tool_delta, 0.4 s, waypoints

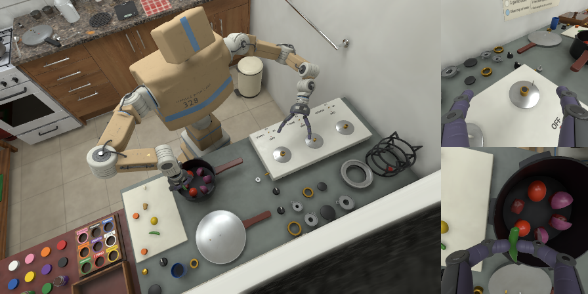R -267 1036 341, 0 100 -1, 85 1 53, 7, tips 0 -14 129, 0 10 130. L 285 986 578, -25 53 -81, -96 0 30, 126, tips 0 75 146, 0 -74 147. Base. Camera 1970, -7 88 46, 100 8 0

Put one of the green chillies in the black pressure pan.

R526578530499501482493t500503498i500493496 L500499499i500500500 B500500500
